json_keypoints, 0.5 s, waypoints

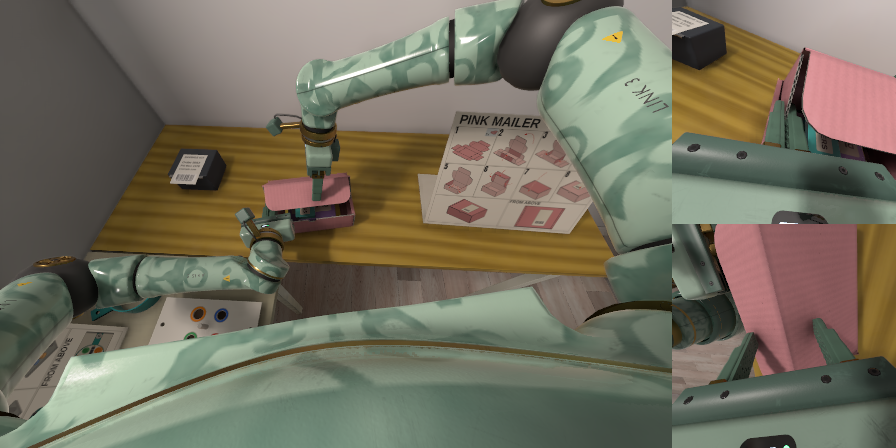R 464 -7 945, -15 14 -98, 99 0 -15, 70. L 462 114 883, 94 2 -33, 4 -100 4, 2. Base. Head -8 62. Camera 123 -9 1376, 47 -7 -88, -14 -99 0
{"right": {"points": [482.1, -23.4, 1062.9, 419.9, -6.7, 952.1, 509.0, -7.1, 938.7]}, "left": {"points": [348.4, 111.7, 922.3, 462.2, 103.5, 883.4, 461.3, 125.5, 882.5]}, "base": [0.0, 0.0, 0.000], "head": [-0.141, 1.081]}

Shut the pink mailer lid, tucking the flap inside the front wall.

{"right": {"points": [483.2, -24.5, 1062.5, 421.2, -7.8, 951.5, 510.3, -8.2, 938.3]}, "left": {"points": [348.0, 111.6, 922.1, 461.9, 104.3, 883.9, 461.2, 124.2, 883.0]}, "base": [0.0, -0.1, 0.000]}
